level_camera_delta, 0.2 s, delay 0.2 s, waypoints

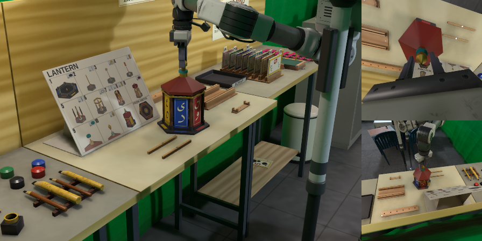R 8 434 1606, 1 100 0, -14 0 -99, 40. Base. Camera 677, 0 38 93, 100 0 0

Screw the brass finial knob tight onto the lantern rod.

R500501501500395500500 B500500500
